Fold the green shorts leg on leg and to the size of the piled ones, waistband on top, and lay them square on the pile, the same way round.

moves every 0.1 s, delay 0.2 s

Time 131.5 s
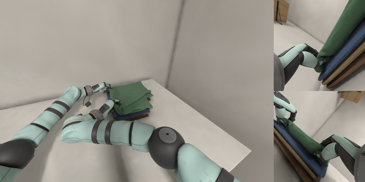C532 R476578338537571560548430553002t514535602i517550605m505548604e520556277 L457579380551567555439573468000t521463603i518449607m505456605e410572278 E500512

R503496499t499494501i500501499m499503500e500492501 L502496499t490511501i501499498m499491500
R503496499i502499500m499501501e500492501 L503496499t492506500i501502498m500497500
R504496499t499489501i501505500m499507501e501493501 L503495499t494510500i501496499m499493500
R504496499t499494501i500502500m500503501e501494501 L503495499t496505500i500498500m500499500
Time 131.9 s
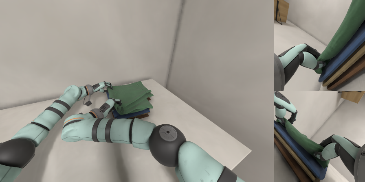C533 R476578338537571560548430553007t514531604i517551605m504550605e520554277 L457578380551567555439573468010t513471605i518449605m503449605e410571279 E500512

R504496499t499489501i500507500m500507500e500496500 L502496499t498510499i500493500m500494500
R503496498t499498500i500501500m500500499 L502497499t501503499i499498500m500499500
R503496498t500496500i500505500m500505500 L503496499t502507499i500493500m500494500
R503497499t500502500i499500500m500501500 L503496499t503500500i500497500m500498500
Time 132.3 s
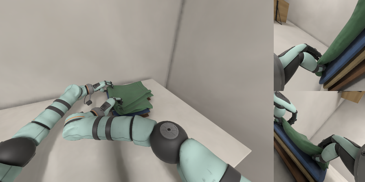C532 R477577339537571560548430553021t513522605i518555605m503555606e520552278 L458577381551567555439572468022t509480604i518445605m503445605e411571279 E500512

R503496499t500496500i500506500m500506500 L503496499t502503501i500493501m500493500
R503496499t500501500i500501500m500501500 L503496499t502500501i500497501m500497500
R503496499t500495500i500506500m500505500 L503495499t501504500i500494500m500494500
R503496499t500500499i500501500m500501500 Lt501500500i500499500m500499500
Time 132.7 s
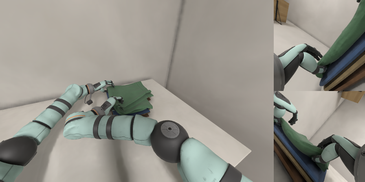C532 R477576340537571560548430553026t513520605i517558606m503559605e521551278 L459576381551567555439572468031t512483604i518440605m503440605e412570280 E500512

R504496499t500495500i500505500m500505500 L503496498t500505500i500495500m500494500
Rt500493500i500506500m500507500 L503496499i500496500
R503497498i500506500 L502496499
hold
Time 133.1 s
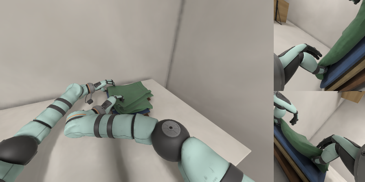C532 R478575340537571560548430553033t512517605i518562606m503562605e521550279 L460575382551567555439573468038t512486604i518435606m503435605e412570280 E500512

hold
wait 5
R503498498 L501497497
hold
hold
